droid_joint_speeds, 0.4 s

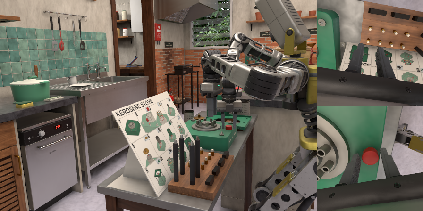R joints 121 -8 -122 105 -63 51 168, 303 68 843, 0 0 -100, -95 -30 0, 39. L joints 102 81 -84 128 103 -102 45, 314 314 961, 0 0 -100, 6 100 0, 24. Torso joints 334. Base. Camera 34 1324 1207, 44 -87 -20, -90 -44 -4

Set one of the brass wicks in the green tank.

[0.13, 0.34, 0.13, -0.04, 0.18, 0.31, -0.35, 0.28, -0.55, 0.08, -0.31, 0.10, -0.60, 0.60, -0.45, 0.78, 0.000, 0.000, 0.000, 0.000]
